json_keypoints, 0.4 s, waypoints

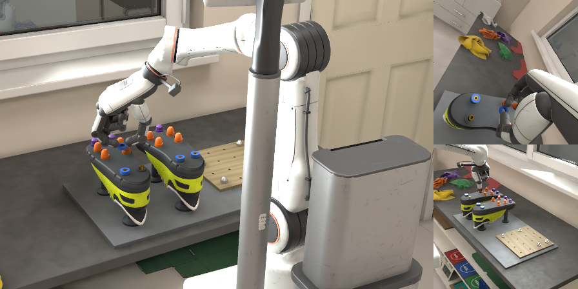R 523 198 193, 12 -5 -99, 30 95 -1, 4, tips 24 48 155, 26 85 157, 9 63 93, -14 60 83, -31 58 75. Base. Camera -999 729 981, 80 -42 -44, -45 -89 4
{"arm": {"points": [509.0, 203.9, 311.6, 519.1, 186.2, 192.7, 526.5, 209.5, 192.4], "thumb": [24.3, 48.3, 154.8], "index": [25.6, 84.8, 156.5], "middle": [9.4, 63.2, 93.1], "ring": [-14.0, 59.9, 82.6], "little": [-30.8, 57.9, 75.1]}, "base": [0.0, 0.0, 0.000]}

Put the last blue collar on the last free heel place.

{"arm": {"points": [461.4, 175.4, 303.1, 468.7, 163.1, 183.6, 479.4, 180.0, 184.2], "thumb": [24.5, 51.6, 153.5], "index": [26.2, 81.0, 154.8], "middle": [9.4, 63.2, 93.0], "ring": [-14.1, 60.1, 82.2], "little": [-30.3, 58.0, 75.2]}, "base": [-0.1, 0.0, 0.000]}
